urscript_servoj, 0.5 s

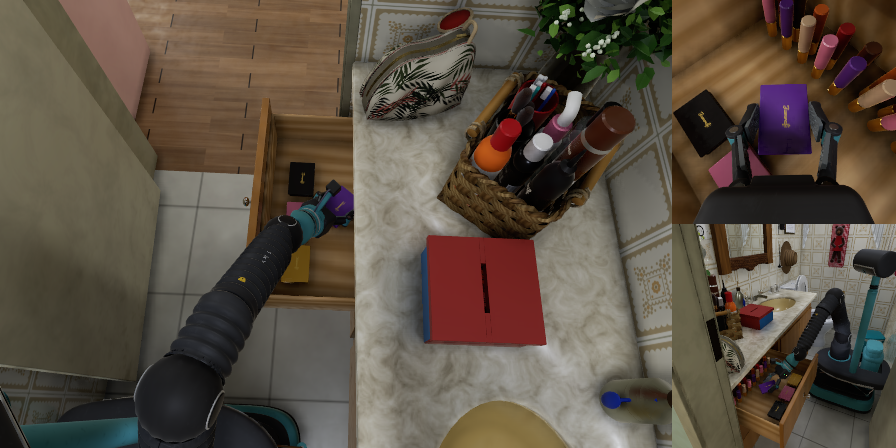R joints -73 28 103 -87 17 -78, 334 659 50, 49 59 -65, 77 -64 0, 62. Torso joints 89. Camera 300 218 1062, 3 36 -93, 100 3 4
servoj([-1.2722, 0.4918, 1.8035, -1.5169, 0.2976, -1.3699])
rq_move(91)
set_torso([0.089])

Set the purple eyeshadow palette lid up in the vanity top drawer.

servoj([-1.2481, 0.5541, 1.7939, -1.7149, 0.2836, -1.1797])
rq_move(120)
